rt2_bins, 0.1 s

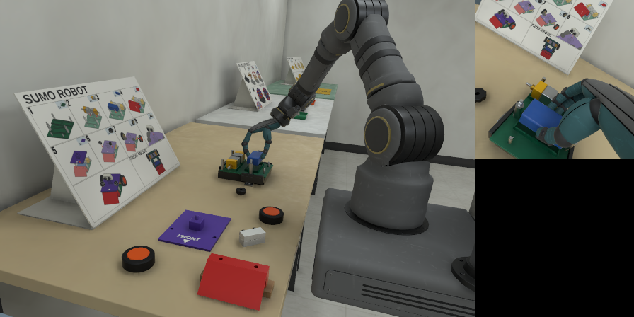R 385 -285 72, 0 34 -94, 100 0 0, 29, tips 13 18 105, 18 59 105, 4 60 105. Base. Camera 175 652 378, 26 -91 -32, -96 -29 5

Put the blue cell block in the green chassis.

0 129 128 127 126 128 129 212 128 128 128 128 128 128 128 128 128 128 128 128
